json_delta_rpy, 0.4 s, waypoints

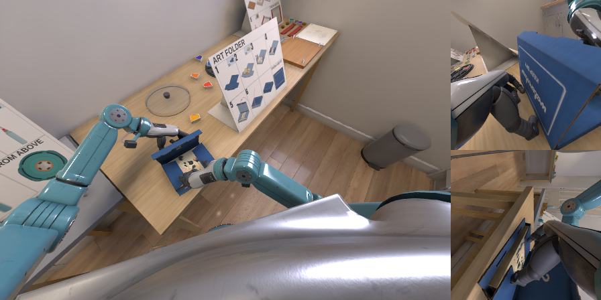R 375 31 27, 70 28 -65, -35 94 2, 54, tips 9 0 124, 11 94 125, 6 44 73. L 474 72 27, -32 -12 -94, -36 93 0, 37, tips 14 -10 113, 16 -83 115, 6 -43 74. Base. Camera 140 -19 526, 49 -14 -86, -27 -96 0

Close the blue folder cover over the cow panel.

{"right": {"position": {"x": 2.3, "y": -1.5, "z": -10.9}, "rotation": {"roll": -1.3, "pitch": 0.7, "yaw": -0.1}, "thumb": {"thumb_x": 6.3, "thumb_y": 0.0, "thumb_z": 0.6}, "index": {"index_x": 3.4, "index_y": -1.3, "index_z": 1.2}, "middle": {"middle_x": 0.0, "middle_y": 0.0, "middle_z": 0.1}}, "left": {"position": {"x": -8.5, "y": -4.9, "z": 5.5}, "rotation": {"roll": 1.5, "pitch": -3.9, "yaw": 5.3}, "thumb": {"thumb_x": 10.0, "thumb_y": 0.0, "thumb_z": 0.0}, "index": {"index_x": -0.3, "index_y": -0.2, "index_z": -0.5}, "middle": {"middle_x": 0.0, "middle_y": 0.0, "middle_z": -0.1}}, "base": {"forward": -0.1, "left": 0.1, "turn_left": 0.0}}
